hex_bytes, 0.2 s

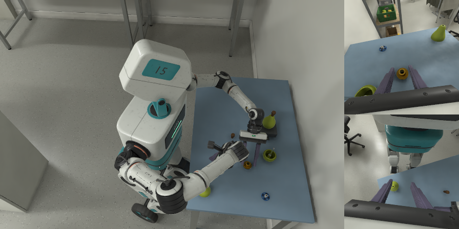R 132 1085 488, -32 92 21, 54 -1 84, 64. L 363 1260 580, -12 71 -70, -98 1 17, 50. Base. Camera 1294, -2 81 58, 100 3 0

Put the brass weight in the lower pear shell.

8008008008008008007F78008008007FA8037FBECD800800800
